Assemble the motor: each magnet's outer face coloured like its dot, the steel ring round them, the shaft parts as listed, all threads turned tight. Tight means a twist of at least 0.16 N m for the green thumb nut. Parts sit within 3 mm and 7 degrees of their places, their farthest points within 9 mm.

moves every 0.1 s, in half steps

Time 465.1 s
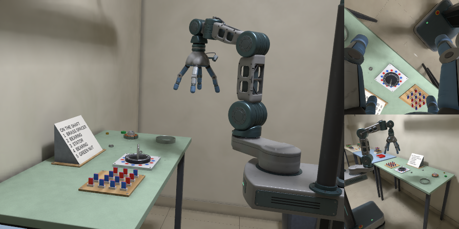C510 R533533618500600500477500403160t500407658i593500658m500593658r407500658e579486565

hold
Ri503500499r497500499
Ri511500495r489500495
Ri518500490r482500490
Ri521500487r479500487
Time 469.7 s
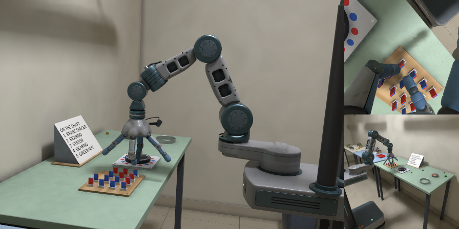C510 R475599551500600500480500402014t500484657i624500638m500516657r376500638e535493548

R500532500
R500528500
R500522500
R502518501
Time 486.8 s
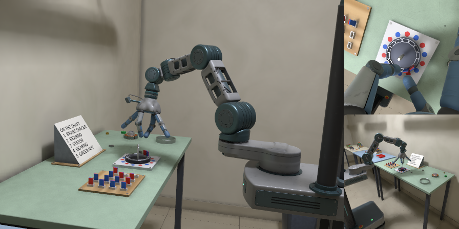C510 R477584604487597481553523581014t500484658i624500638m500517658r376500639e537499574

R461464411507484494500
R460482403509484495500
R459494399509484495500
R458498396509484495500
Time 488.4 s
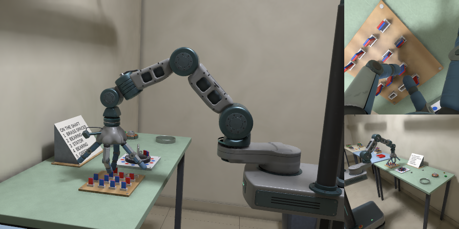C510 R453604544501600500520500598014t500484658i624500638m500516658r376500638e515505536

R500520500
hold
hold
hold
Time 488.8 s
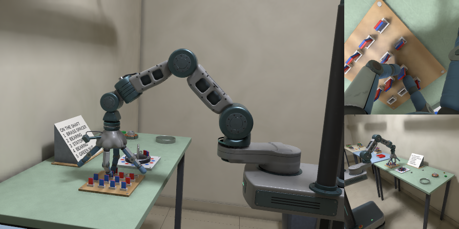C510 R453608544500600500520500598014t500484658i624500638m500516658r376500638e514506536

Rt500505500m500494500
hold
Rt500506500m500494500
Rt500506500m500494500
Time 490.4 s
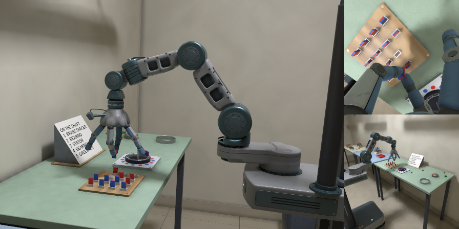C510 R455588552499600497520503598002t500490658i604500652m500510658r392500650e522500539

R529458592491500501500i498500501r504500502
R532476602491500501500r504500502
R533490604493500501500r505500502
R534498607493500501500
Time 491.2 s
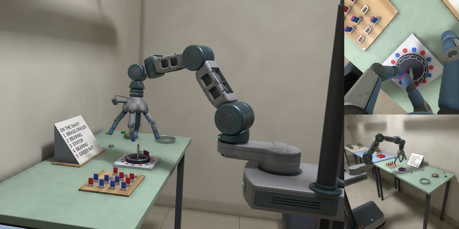C510 R469583595497599485520515597002t500490658i603500653m500510658r398500653e529501567

R532518602492500503500
R530534595493500501500
R524552573493500501500
R515566547
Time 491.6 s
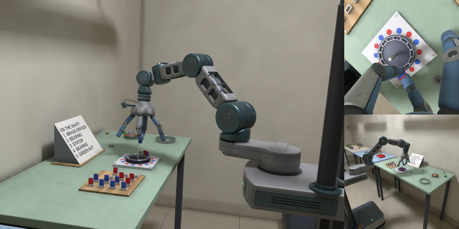C510 R474592612496598480520520596002t500490658i603500653m500510658r398500653e530508583

R507562525497500501500
R503548508
R501528503
R501512498
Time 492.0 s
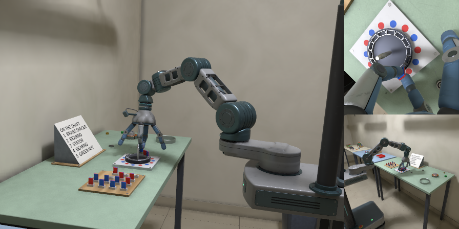C510 R475601614496598479519522596002t500490658i603500653m500510658r398500653e529512586

R498502499
hold
hold
R498506499
R498514499
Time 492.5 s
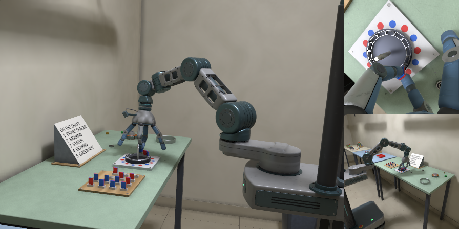C510 R475601614496598479519521596002t500490658i603500653m500510658r398500653e529512586

R500516500
R500514500498500499500
R501510498496500500500
R500508496493500501500
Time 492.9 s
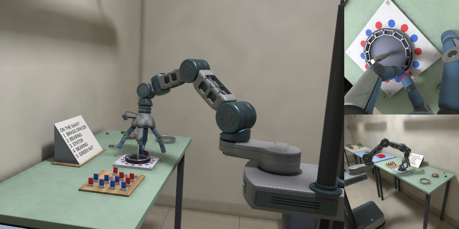C510 R475604614496597478519522595002t500490658i603500653m500510658r398500653e528514587

R500504496492500503500
R500504496492500503500
hold
hold
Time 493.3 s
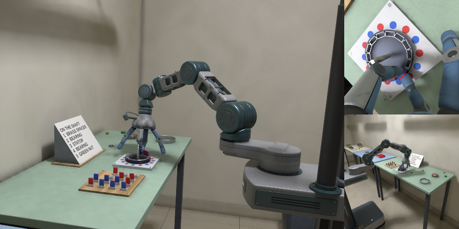C510 R474605614494596473519527594002t500490658i603500653m500510658r398500653e529516590

hold
Rt500503499m500495498
Rt500501500m500500501
Rt500498500m500502500
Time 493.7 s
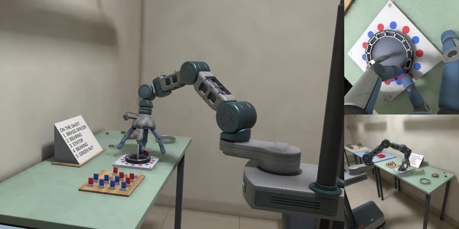C510 R474605613494596473519527594003t500489658i603500653m500511658r398500653e529516590

Rt500496499m500504499
Rt500494499i506500497m500506499r494500497
Rt500496499i513500492r489500493
Ri514500490m500502500r487500492
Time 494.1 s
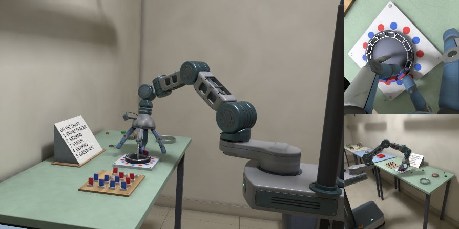C510 R474605613494596473519527594014t500483657i609500650m500516658r393500650e529516590

Ri512500491r489500493
R500492500i510500492r492500494
R500478500r492500494
R499456497r493500495
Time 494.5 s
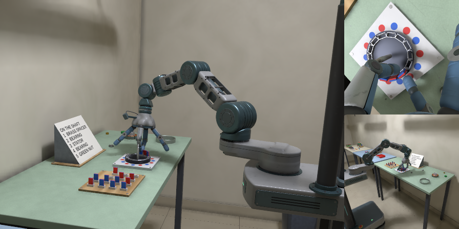C510 R474603613494596473519527594015t500483657i622500640m500517658r381500642e529515590

R499432493501500498500i502500498r495500496
R495418481503500497500i501500499
R488414465507500499500
R481424440509500499500
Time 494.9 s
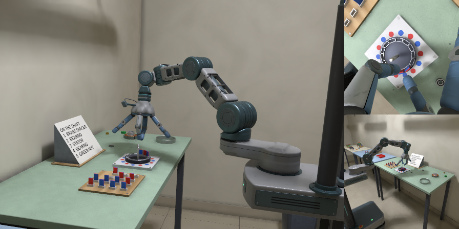C510 R473587610495597476520524595015t500483657i624500638m500516658r376500638e531510587

R473444418510500497500
R468466405510500496500
R466484399510500496500
R464494397510500497500
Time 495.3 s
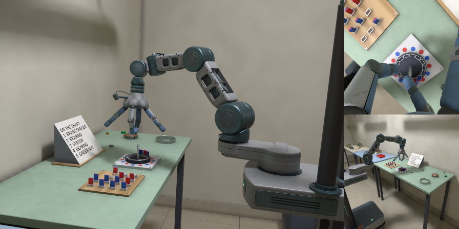C510 R468579594496598483520518596015t500483657i624500638m500516658r376500638e530501569

R465498395512498498500
R463504396512498498500
R464516397512500498500
R467536407512500498500
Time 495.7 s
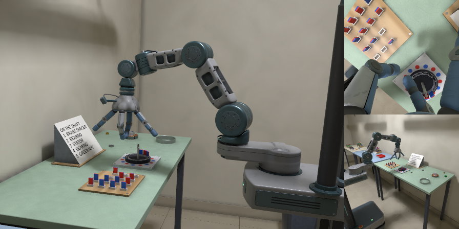C510 R460580569498600491520509598015t500483657i624500638m500516658r376500638e527498552

R472556420512500498500
R479576440510500497500
R487588462510500497500
R493584480507500499500
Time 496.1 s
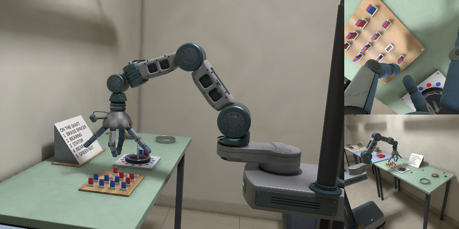C510 R456593557500600497520503598015t500483657i624500638m500516658r376500638e520501543

R497570490
R499550497
R500534500
R500520500
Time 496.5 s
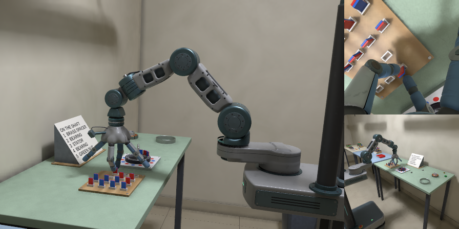C510 R455607555500600500520500598015t500483657i624500638m500516658r376500638e516505542

hold
hold
hold
hold
Rt500504501m500495500
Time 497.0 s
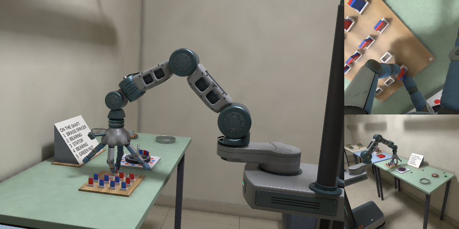C510 R455608555500600500520500598014t500483657i624500638m500516658r376500638e515505542

hold
Rt500505500m500494500
Rt500506500m500494500
Rt500506500m500494500
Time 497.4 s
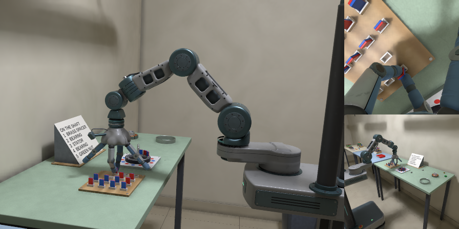C510 R455608555500600500520500598004t500488658i624500638m500511658r376500638e515505542

Rt500502499m500496498
Rt500504496i496500503m500492494r503500502
Rt500505496i493500506m500491494r506500506
R500498500t500507497m500490495r507500506
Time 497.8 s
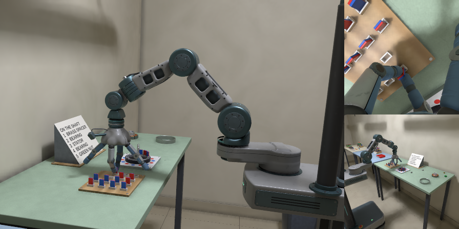C510 R455608555500600500520500598002t500489657i619500642m500510657r380500642e515505542

R500488500i493500505r507500505
R500476500i493500505r507500505
R501458503500498500500i493500505r507500505
R504442512498496499500i493500505r507500505
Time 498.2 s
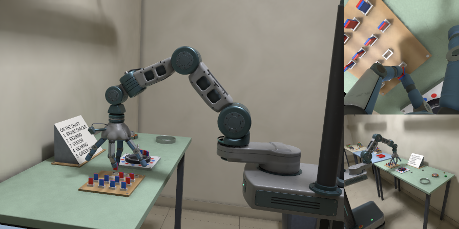C510 R455601556500600500519500598002t500490658i611500648m500510658r388500648e517504542

R508434533496490500500i493500505r507500505
R513434557493484501500i493500504r506500504
R520448584490480503500
R526468601489478500500
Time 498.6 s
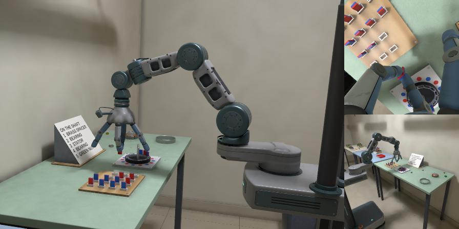C510 R457590566499600496509505599002t500490658i604500652m500510658r395500652e523500549

R527486613489478500500i498500501
R527496615487478499500
R528500615487478499500
R528504611489478500500
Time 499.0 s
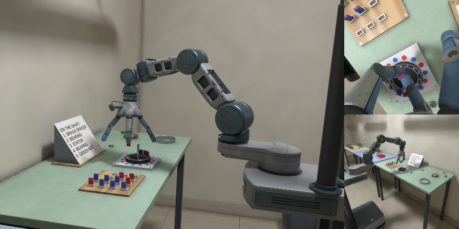C510 R463588590501599487493513599002t500490658i603500653m500510658r395500653e524505567

R522508593492480499500
R517512574492484499500
R515516564494488500500e500560589
R516530561494490500500e509562584
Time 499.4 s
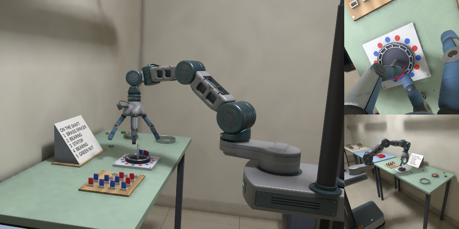C510 R467591608504598482480518596002t500490658i603500653m500510658r395500653e524515585

R519546553496490500500e507546561
R509550532496492500500e502534531
R500542511e499516513
R497524503500500500500e500502504
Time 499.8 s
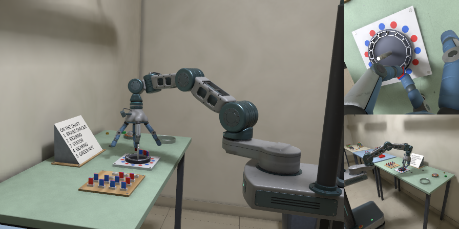C510 R469600614505598480476521595002t500490658i603500653m500510658r395500653e524523593

R499510502
hold
hold
hold
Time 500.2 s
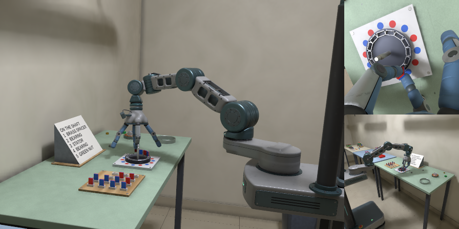C510 R469601614505598480476521595002t500490658i603500653m500510658r395500653e524523593

R501506498
R499514497
R498516499
R498514499498500499500
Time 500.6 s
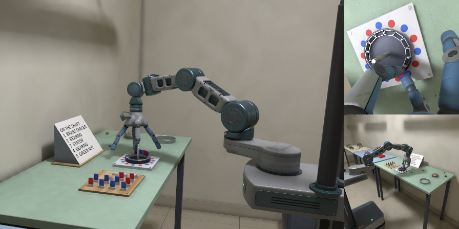C510 R469603614505598480476521595002t500490658i603500653m500510658r395500653e524523593

R499508497496500500500
R502506496494500500500e487542512
R505504498e487538510
hold
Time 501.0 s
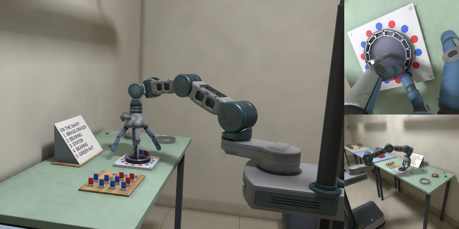C510 R469605614506597477476524594002t500490658i603500653m500510658r395500653e522529595

R505502498
hold
hold
hold
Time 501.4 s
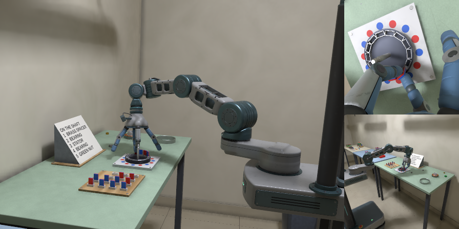C510 R469605614506597477476524594002t500489658i603500653m500510658r395500653e522530595

hold
R499502497e501488503
R498504495501500498500e508478501
hold
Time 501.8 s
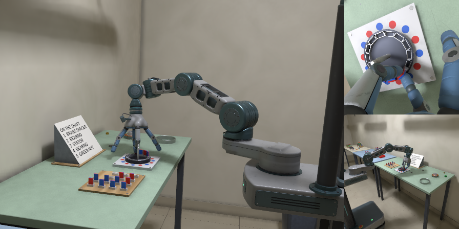C510 R469605613506597477476524594002t500489658i603500653m500510658r395500653e523528595

hold
hold
R501500498
hold
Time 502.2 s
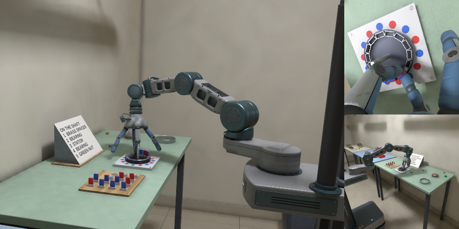C510 R469605613506597477476524594002t500489658i603500653m500510658r395500653e523527595

hold
Rt500503498m500495497
Rt500501500m500501500
Rt500498500m500502500
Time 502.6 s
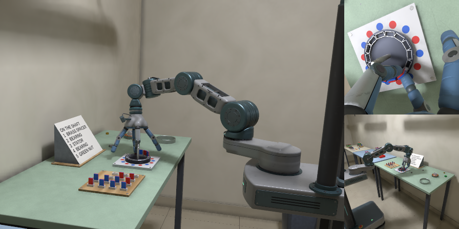C510 R469605613506597477476524594004t500488659i603500653m500511658r395500653e523527595

Rt500496500m500504500
Rt500494499i506500497m500506499r495500497
Rt500496499i513500492r488500492
Ri516500489m500503500r488500492
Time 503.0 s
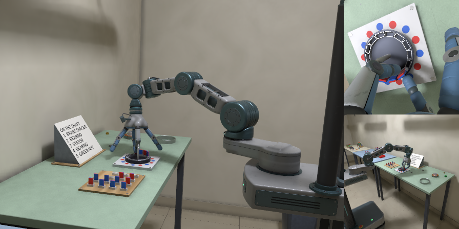C510 R469605613506597477476524594013t500484657i608500650m500516657r390500650e523527595

Ri513500490r490500493
R499492497i509500492r493500494e495506496
R501478498i506500495m500499500r494500495e502504496
R502474496502500501500r495500495e506494502
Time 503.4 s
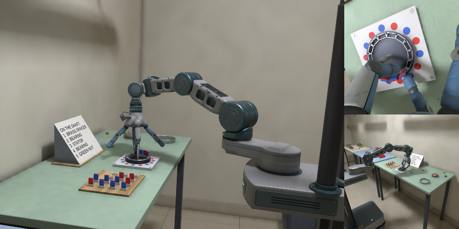C510 R469603612506597477476524594015t500483657i623500639m500517658r379500641e523527595

hold
R504496502
R500500500
Rt500501500
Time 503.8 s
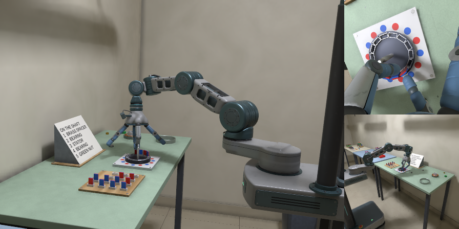C510 R469601612506597477476523594014t500483657i624500638m500516658r377500639e524526595

hold
hold
R497490503504500502500e513500512
R499480502509500504500e531500525
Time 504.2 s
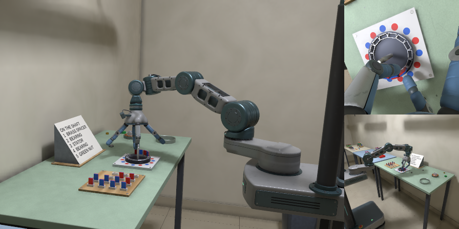C510 R469600613506598479476521595013t500484657i624500638m500516658r377500639e524526596

R503470503511500505500
R505464498512500503500
R500456485516500504500
R501450472517502505500
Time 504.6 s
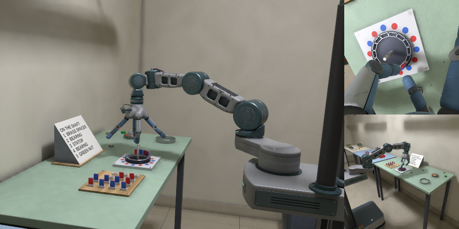C510 R469592612502599490476510597013t500484657i624500638m500516658r376500639e531526598

R509452445512508503500
R509464415504512500500
R508480395502514501500
R513490393502514501500
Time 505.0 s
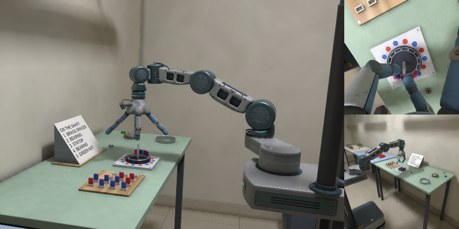C510 R471586598501600494484506599013t500484657i624500638m500516658r376500639e538525591

R515496389503514499500
R512500386503516499500e512510449
R509502387504516500500e509516445
R512502392504516500500
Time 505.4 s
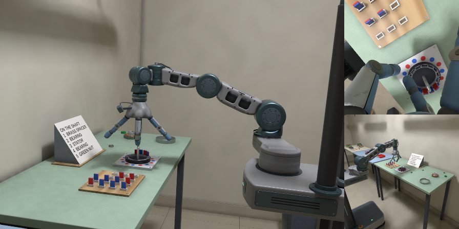C510 R474585575500600498496502600013t500484657i624500638m500516658r376500639e542527580

R512500392503514499500
R512500392503516499500
R511502394503516499500
R513502395500516500500
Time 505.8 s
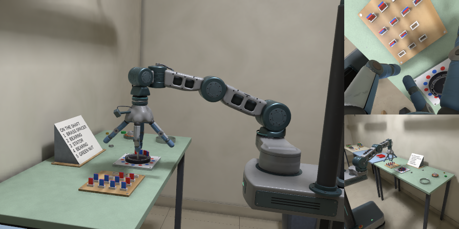C510 R477585550500600500509500600013t500484657i624500638m500516658r376500639e544529568

R511508394500514500500
R511516399500514500500
R510530413500512500500
R507538436499508502500
